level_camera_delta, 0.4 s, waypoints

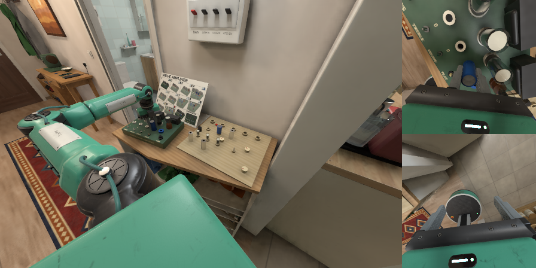R 508 315 74, 0 100 0, 62 0 -79, 110. L -290 477 653, 0 100 0, 82 0 58, 28. Base. Head 52 40. Camera 564, 0 64 76, 100 0 0

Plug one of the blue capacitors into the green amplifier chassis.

R500500499 L500499500501500500511
